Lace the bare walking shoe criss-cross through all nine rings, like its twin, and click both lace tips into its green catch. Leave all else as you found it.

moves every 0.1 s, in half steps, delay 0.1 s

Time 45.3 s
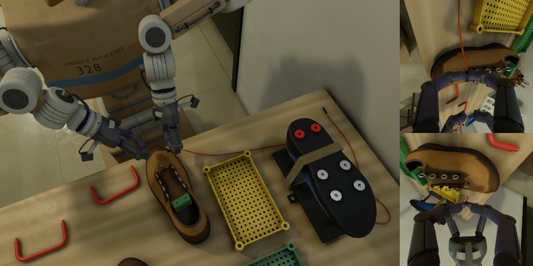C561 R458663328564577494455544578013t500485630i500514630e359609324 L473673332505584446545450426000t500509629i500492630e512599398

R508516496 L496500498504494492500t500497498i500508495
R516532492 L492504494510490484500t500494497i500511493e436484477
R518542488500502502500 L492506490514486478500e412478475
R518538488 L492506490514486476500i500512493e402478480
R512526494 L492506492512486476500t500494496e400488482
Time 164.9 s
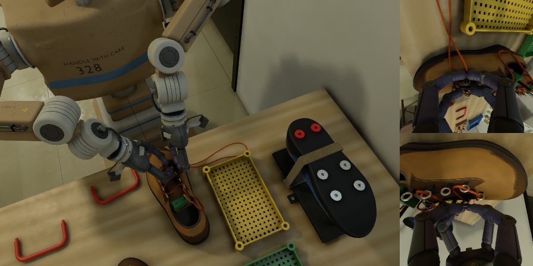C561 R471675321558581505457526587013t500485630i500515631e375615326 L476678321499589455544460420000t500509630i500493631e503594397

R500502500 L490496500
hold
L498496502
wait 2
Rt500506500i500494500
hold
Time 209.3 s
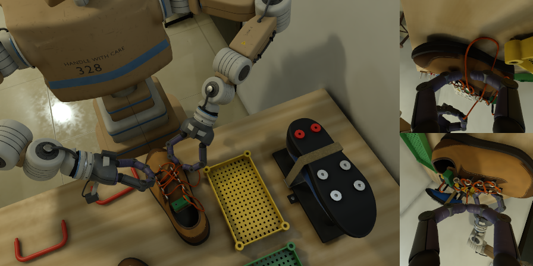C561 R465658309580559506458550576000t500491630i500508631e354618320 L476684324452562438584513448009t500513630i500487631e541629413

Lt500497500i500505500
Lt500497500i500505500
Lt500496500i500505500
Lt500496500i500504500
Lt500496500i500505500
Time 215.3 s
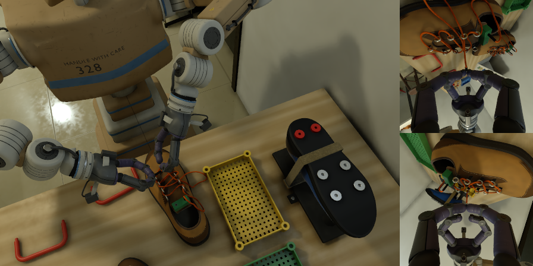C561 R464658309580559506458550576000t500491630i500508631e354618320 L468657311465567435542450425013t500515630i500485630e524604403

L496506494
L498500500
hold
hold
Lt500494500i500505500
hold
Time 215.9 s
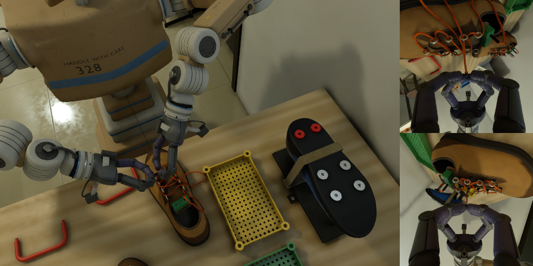C561 R464658309580559506458550576000t500491630i500508631e354618320 L467658310465568435542450425011t500514630i500486631e523604402

Lt500495500i500505500
Lt500496500i500505500
Li500505500
Lt500497500i500505500
Lt500499498i500504497
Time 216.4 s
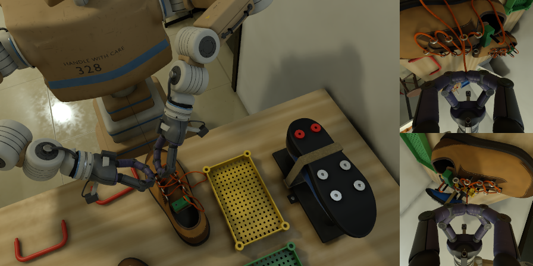C561 R464658309580559506458550576000t500491630i500508631e353618320 L467658310465568435542450425000t500508631i500492632e523604402

Lt500494495i500511492
Lt500489491i500517486
Li500518486
Lt500487491i500520486
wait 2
L502498504
hold
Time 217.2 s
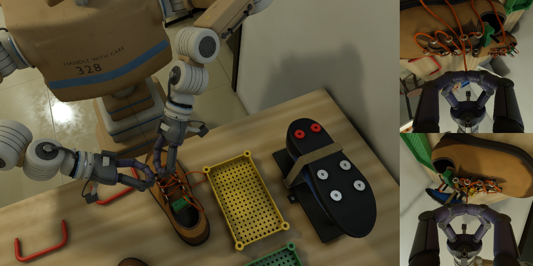C561 R465658309580559506458550576000t500491630i500507631e354618320 L467658310465568435542450425000t500508630i500492631e523604402

hold
Rt500507495i500488493
Rt500509494i500486491
Rt500507495i500489493
Rt500502499i500496498
Rt500499500i500501500
Rt500497500i500504500
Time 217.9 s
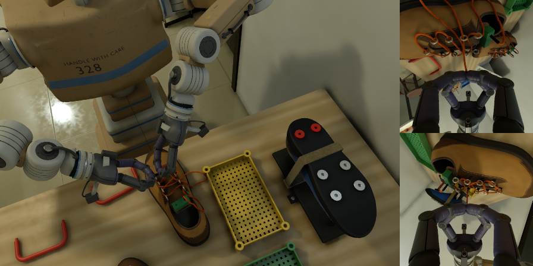C561 R464658309580559506458550576000t500491631i500508631e354618320 L468658311465568435543450425000t500508630i500492631e523605402

Rt500494500i500506500
Ri500507500
Ri500504500 L498496502
hold
R498496502t500500499 L502496504
R490494500i500500499 L514496508500498498500
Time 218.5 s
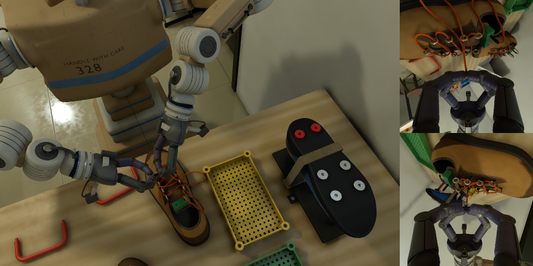C561 R464658309580559506458550576013t500485631i500514631e353618320 L467658311465568435542450425000t500508630i500492631e523605402

R482488494 L526496510502496492500
R486482486502494500500 L530498500504492482500
R496478480506486498500 L530498490506488472500
R508476474508480498500 L530498482507484466500
R512476474508480498500 L528496482505484466500
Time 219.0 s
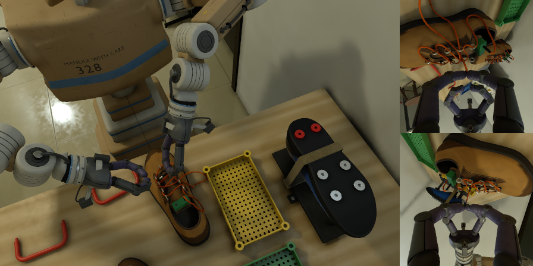C561 R462655305580558512453548574012t500485630i500514630e355617321 L475658310479574435540446426000t500508630i500492631e517599401

R508480484504486498500 L516496490504488478500
L506496498
L500496502500498498500
hold
L500498502
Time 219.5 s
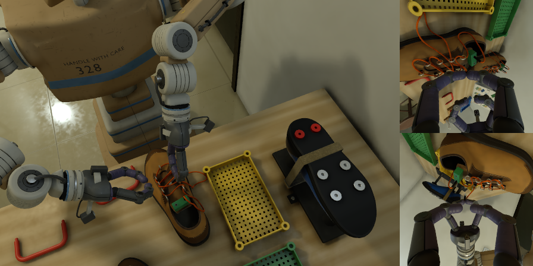C561 R464652303579557520448547571012t500485630i500514630e359616321 L478658308494577437538443427000t500508630i500492631e511597399

hold
hold
Lt500488491i500520484
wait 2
R510516498 L498510498496498506500
R518536494 L494520492490498514500
R524548492 L494528490488496518500e528532496
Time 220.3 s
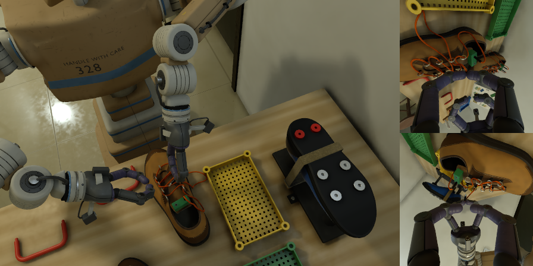C561 R466657301579557520448547571012t500485630i500514630e361618321 L477661306490574433542443430000t500508630i500492631e513599398

R522542492 L496524492490496516500
R514526496 L496512496494498510500
R504508500 L498500500496500504500
R498498502500502500500
hold
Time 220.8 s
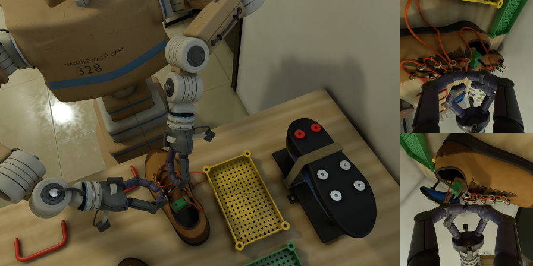C561 R469662300579557520448547572012t500485630i500514630e365622321 L477664305486570430546442433000t500508630i500492631e517603398

L498498502
hold
hold
hold
L498496502
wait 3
R498500502 L500504500500500502500
R498502500500498498500 L500510496498502504500
R500504498 L502510494
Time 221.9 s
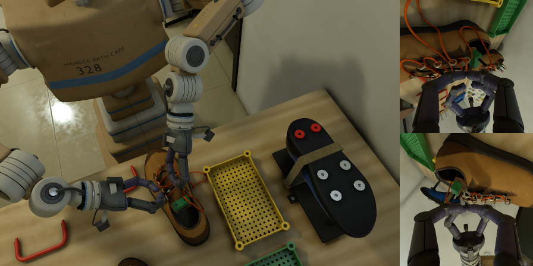C561 R469663300580557520448547572012t500485630i500514630e365622321 L476665304485570430547443433000t500508630i500492631e517604398

R500504500 L502508496
R500504502 L500504498
R500504502 L496502498
R502502502 L494500496
R500502500 L492500496
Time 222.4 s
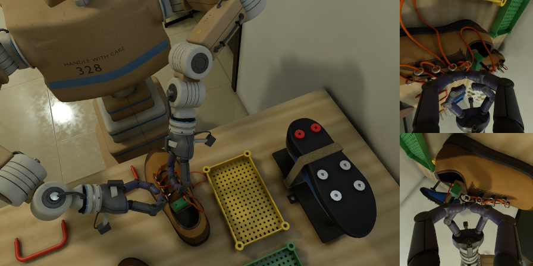C561 R469664299580557521448547571012t500485630i500514630e366623321 L476667303485570430547443433000t500508630i500492631e517605397

R500504500 L492498496
R500506500 L492498496
R502506500 L492498496
R502508498 L492498496
R502508498 L492498496
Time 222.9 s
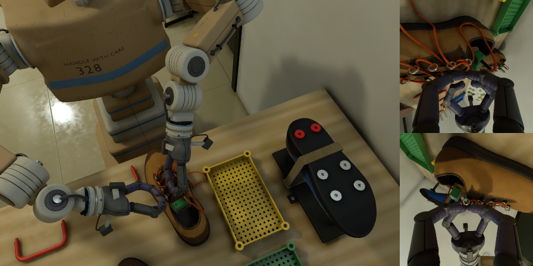C561 R470666298580557521448547571012t500485630i500514630e367625321 L474667301484570430547443433000t500508630i500492631e515606395

R500506498 L490498496
R500504500 L490498496
R500502502 L492498498
L496498500
hold
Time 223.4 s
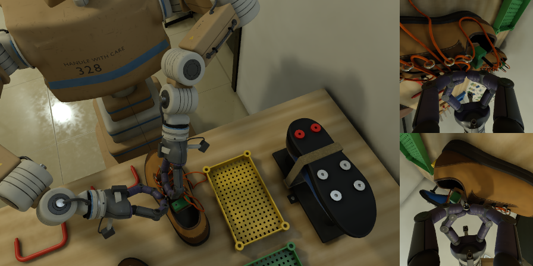C561 R470668297580557521448547571012t500485630i500514630e368625321 L473667300484570430547443433000t500508630i500492631e514606394

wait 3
Rt500505500i500495500
hold
Ri500495500
Rt500503500i500495500
Rt500503500i500495500
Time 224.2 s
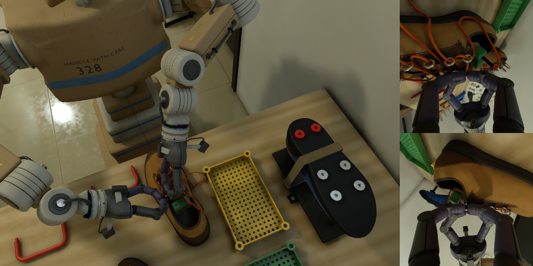C561 R470668297580557521448547571002t500490630i500509630e368625321 L473667300484570430547443433000t500508630i500492631e514606394

Rt500503500i500496500
Rt500501499i500496498
Rt500505495i500489492
Rt500510492i500483487
Rt500512492i500481486
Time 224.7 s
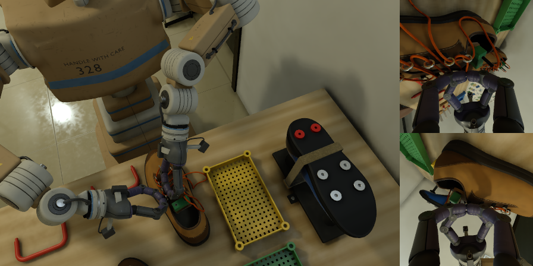C561 R470668297580557521448547571000t500491630i500507631e368625321 L473667299484570430547443433000t500508630i500492631e514606394

Ri500480486 L498498502
Rt500512492 Lt500488492i500518487
Ri500480485 Lt500495496i500509493
Lt500504499i500498498
Lt500507500i500493499
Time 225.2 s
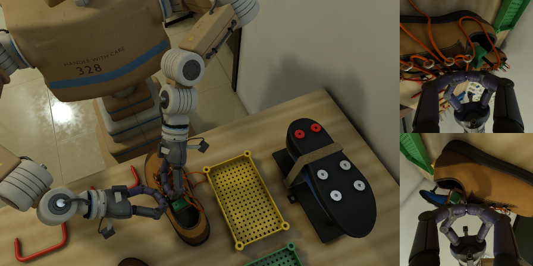C561 R470668297580557521448547571000t500491630i500508631e368625321 L472668299484570430547443433001t500510629i500492630e514606394

Lt500507500i500492500
Li500492501
Lt500501500i500495501
Li500498500
R496498500 L500496504i500501500
R490500496 L502494504
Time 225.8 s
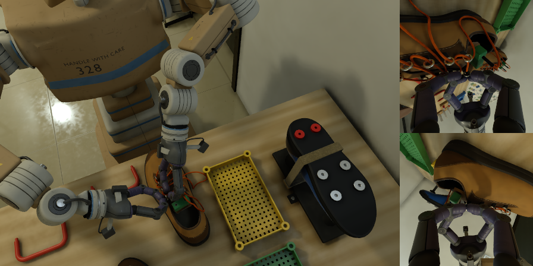C561 R470668297580557521448547571000t500491630i500508631e368625321 L472667300484570430547443433015t500515630i500484630e514606394

R484500492 L502492506
R482500490 L504492508
R482498490 L504488512
R484498490 L504482514
R484494494 L504476518
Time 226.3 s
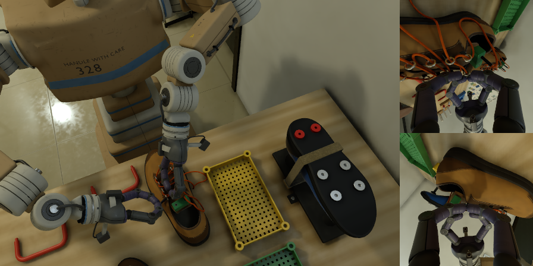C561 R466669294580557521448547571000t500491630i500508631e365626320 L473665301484569430547443433014t500515630i500485630e515605396

R486488500 L502472520
R484478506498504502500 L494460520
R480468510494508506500 L482446520
R476462514492512506500 L470444514502504504500
R476460514492514508500 L464454505502510510500
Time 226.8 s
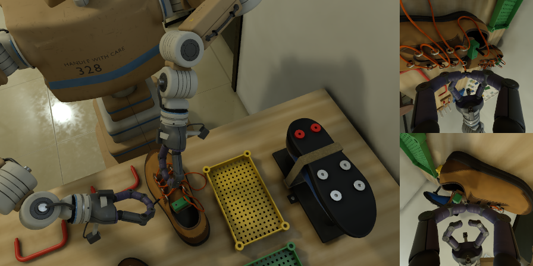C561 R462663295579559515450548572000t500491630i500508631e359621320 L471655306483570430547443432014t500515630i500485630e514599399

R476460514492514508500 L460468495500516518500
R478460514490514508500 L460478489500520522500e506518490
R482468512492512506500 L468484489500518518500
L482490496500510510500
R498494504
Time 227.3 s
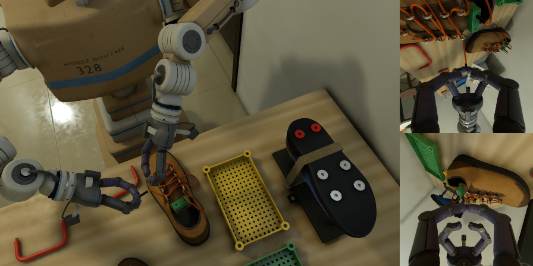C561 R457656297577564503456550574000t500491630i500508631e352615322 L462650303465567434545450426014t500515630i500485630e515601398

hold
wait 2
R500496504
R502496506 L502496502
hold
hold
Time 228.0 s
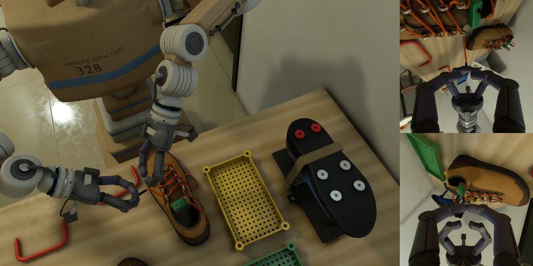C561 R457656297577564503456550574000t500491630i500508631e353614322 L462650303465566434545450426014t500515630i500485630e515601398

L500498504
hold
L500500502
L498508496498502500500
L496518488
L496522484498502502500
L494522486
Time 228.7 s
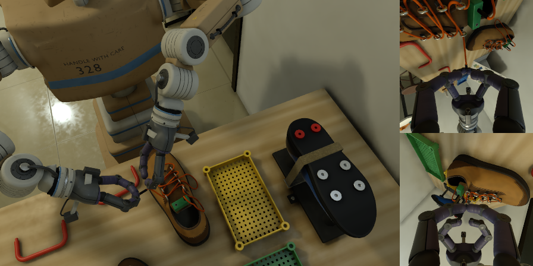C561 R457656297577564503456550574000t500491630i500508631e353614322 L461652301464566434544450426014t500515630i500485630e515604396

L494514490
L496508494
L498502498
hold
hold
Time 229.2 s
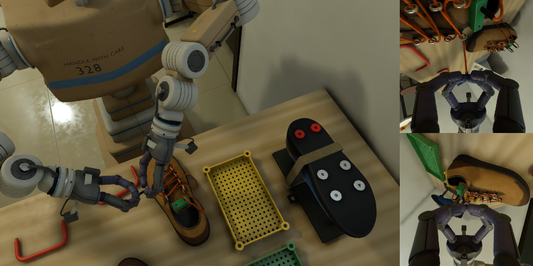C561 R457656297577564503456550574000t500491630i500508631e353614322 L460656299463565434544450426014t500515630i500485630e514606394

hold
Lt500495500i500505500
hold
Lt500496500i500505500
Lt500497500i500505500
Lt500497500i500505500
Lt500496500i500505500
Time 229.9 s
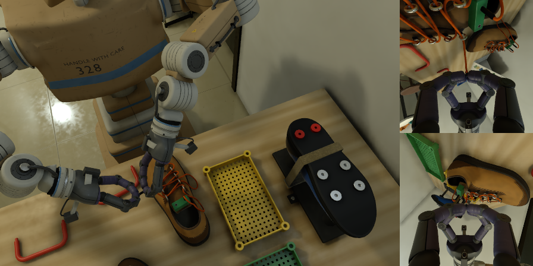C561 R457656297577564503456550574000t500491630i500508631e353614322 L460656299463565434544450426000t500509630i500492631e514606394

Lt500499500i500501500
Lt500497497i500507495
Lt500492493i500514490
Lt500488491i500519486
Lt500487491i500520486
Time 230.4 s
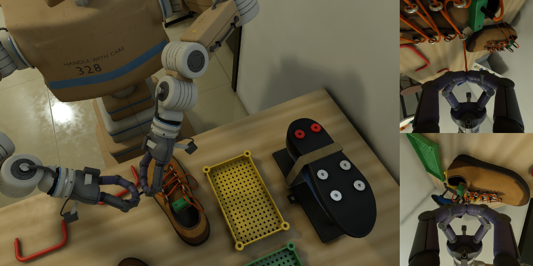C561 R457656297577564503456550574000t500491630i500508631e353614322 L460656299463565434544450426000t500509630i500493631e514606394

hold
hold
Rt500506497i500489493
Rt500501500i500499500
Rt500498500i500502500
Rt500495500i500505500
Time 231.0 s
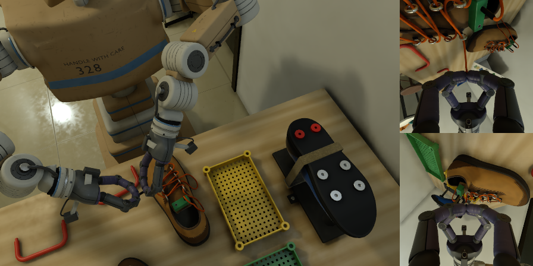C561 R457656297577564503456550574000t500491630i500508631e353614322 L460656299463565434544450426000t500509630i500493631e514606394

Rt500493500i500508500
Rt500496500i500506500
hold
Ri500500499
R492494500 L504486508
R476488496 L510466518
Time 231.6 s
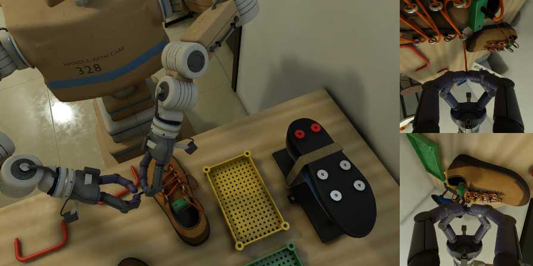C561 R457656297577564503456550574013t500485630i500514631e352614322 L460656299463565434544450426000t500509630i500493631e514606395

R466484495502504500500 L516440514494500496500
R464482497508510500500 L516420494486498490500
R468484503514516502500 L512406478480498486500
R470486506518522502500e476492504 L508398474476498484500
R472486510522526502500 L508394482474498484500
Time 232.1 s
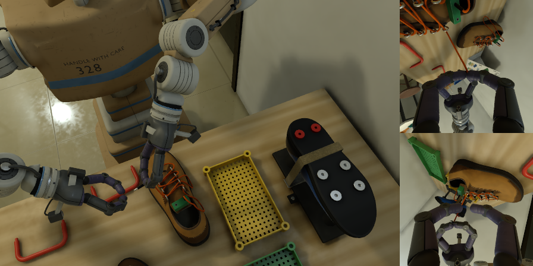C561 R449652296577564501462545581013t500485630i500514631e345613322 L464638297468561427541440432000t500509630i500493631e511597399

R472484512524528502500 L506388490472500482500
R472486512524528502500 L506396496470500482500e478464522
R472486510522528502500 L504406496468500483500
R474486510522528502500 L504430498472504482500
R474484510522528502500 L504450498478510478500
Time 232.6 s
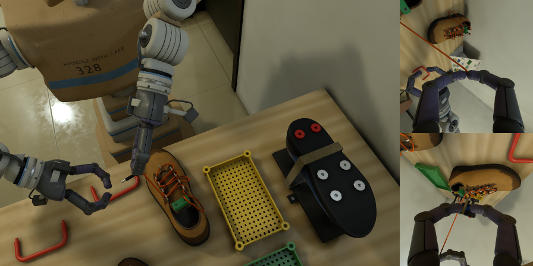C561 R442649298575566495484526595013t500485630i500514631e338612324 L465612294476545414530419450000t500509630i500493631e507588405

R474484510522528502500 L506474498484516474500
R474486512524528502500 L504496500488520472500
R474486512524528502500 L504514502490522472500
R474486510522528504500 L504524502490524472500
R480486510518522502500 L504528500490524472500
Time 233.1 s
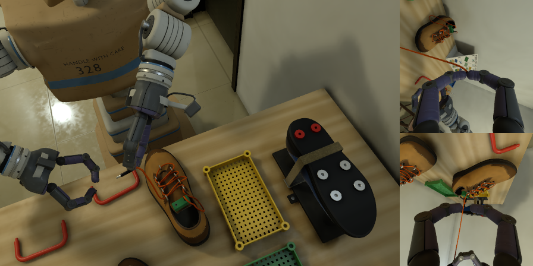C561 R435646300573568490509506599013t500485630i500514631e333611325 L466610293472540413502409458000t500509630i500493631e509589406

L504528500490524472500
L504526500490522472500
R500498502 L504528502490524470500
L502528502490524470500
L502528502490524470500
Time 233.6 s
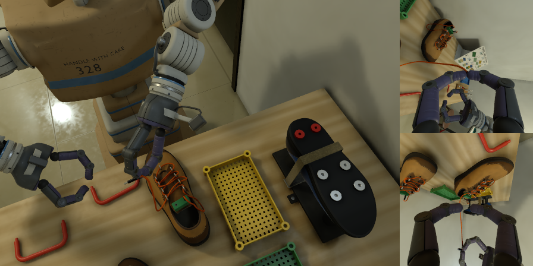C561 R433645300571569489516500599013t500485630i500514631e333611326 L467619292464541416467410470000t500509630i500493631e512592405

L502526500490522470500
L504526500492522472500
L504526500492522472500
L502528502490524472500
L502526502490524470500
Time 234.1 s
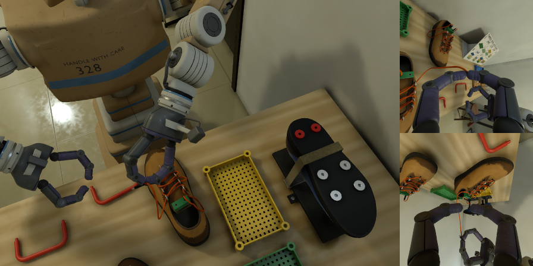C561 R433645300571569489516500599013t500485630i500514631e333611325 L467626292458545421440421487000t500509630i500493631e513594403

L504526500490522472500
L502524500490522472500
L502528500492524470500
L504526500492524470500
L504526500490522472500e498518482
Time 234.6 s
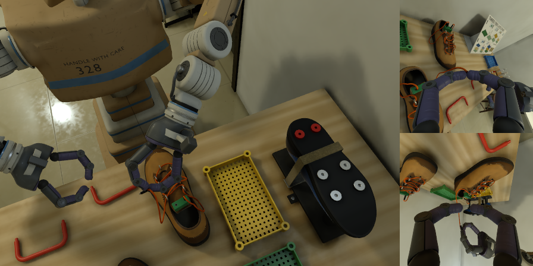C561 R433645300571569489516500599013t500485630i500514631e333611325 L468634291455550426421439507000t500509630i500493631e512595400

L506528500490522472500e502522482
L508528500490522472500e500520482
R512498502 L510532500490524470500e496518482
R530500500 L512532500490522470500e496520482
R544502497 L512534500492522470500e498524482
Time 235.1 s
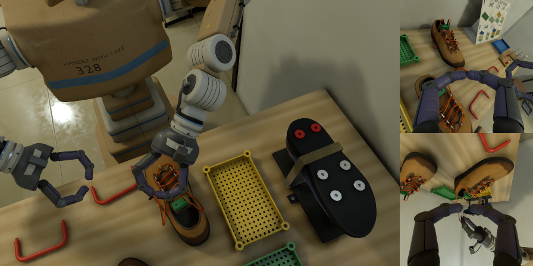C561 R434645300571569489516500599013t500485630i500514631e335610325 L469642291454555430412460527000t500509630i500493631e512599397

R548502497 L514532500492522472500e498524482
R548502497 L514534498490524470500e494520482
R548502497 L514534498490522470500
R548500495 L510534500490522470500
R548502495 L512534500492524472500
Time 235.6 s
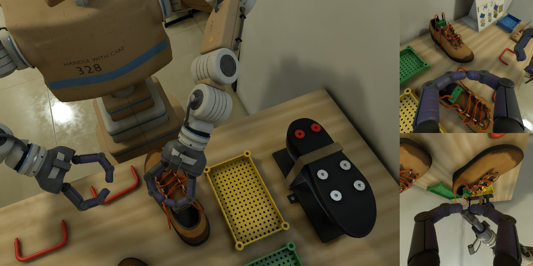C561 R448647298571569489515500599013t500485630i500514631e347609324 L473652289456562435413489549000t500509630i500493631e510602394

R538502497 L510526500494518478500
L506512502496510488500
hold
R498496504
hold
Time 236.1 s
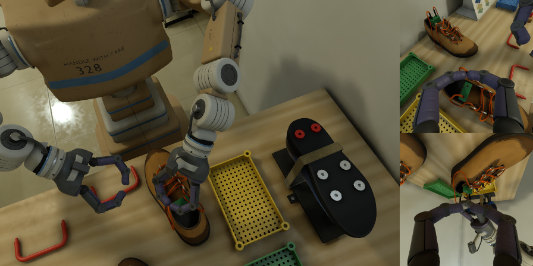C561 R453647298571569489516500599013t500485630i500514631e352609324 L475656289457565437418500557000t500509630i500493631e509603393

L500496502
hold
hold
L506500514502498498500t500485489i500523483
L514504526t500483487i500525480
L516508526502500498500
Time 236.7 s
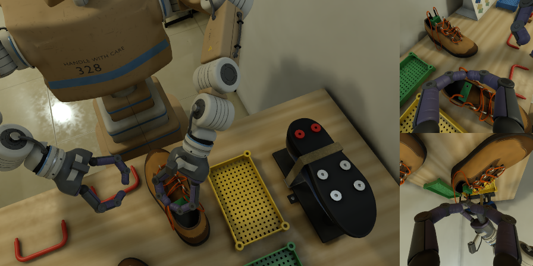C561 R453647298571569489516500599013t500485630i500514631e352609324 L476656291458565437417500556000t500509630i500493631e511602394

L510512518504500498500i500526479
L504512510
R500498502 L500510506
L500510504
L500508502
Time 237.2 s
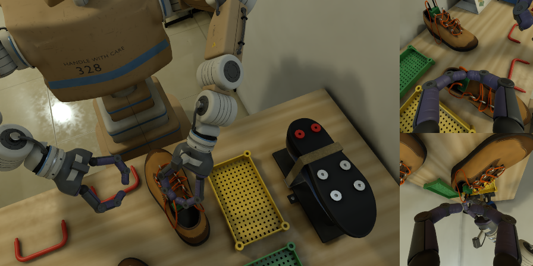C561 R453647298571569489516500599013t500485630i500514631e352609324 L477660293459567438417500556000t500509631i500493631e512602395

hold
hold
hold
Lt500485488i500523481
Lt500493493i500512490
Lt500503499i500498498
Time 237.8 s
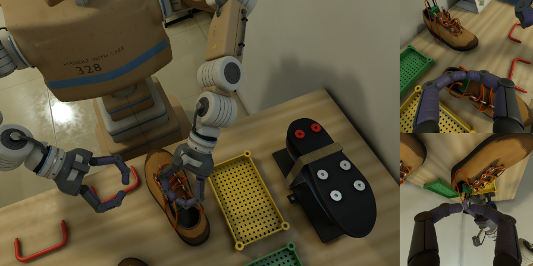C561 R453647298571569489516500599013t500485630i500514631e352609324 L477660293458567438417500556000t500509630i500493631e512603395

Lt500506500i500493499
Lt500507501i500491501
L498498502t500504501i500493502
Lt500501500i500498501
hold
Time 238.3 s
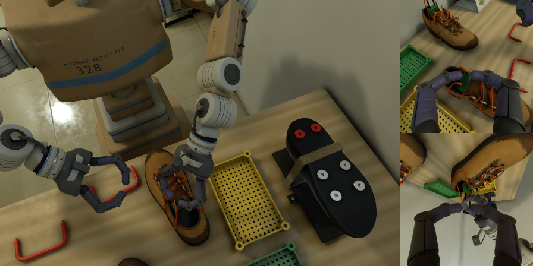C561 R453647298571569489516500599013t500485630i500514631e352609324 L477661293459567438417500556014t500515630i500485631e512603395

L502494506
L504490510
L506484512504500496500
L506482510512500492500
L504482506514500492500
hold
